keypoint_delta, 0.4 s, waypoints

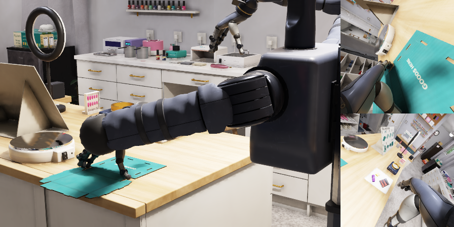R 187 224 1879, 0 100 0, -80 0 60, 96, tips 15 -12 123, 21 106 124, 4 106 125, -13 107 122, -28 104 102. L -196 542 1532, -22 94 -26, 79 2 -61, 96, tips 15 37 105, 21 -130 107, 4 -130 108, -13 -131 104, -31 -125 83. Base. Camera 538, 0 23 97, 100 2 0

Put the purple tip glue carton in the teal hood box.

R500500500 L517505520501499498500500498t501499502i500500500m500500500r500500500l500499500 B500500501
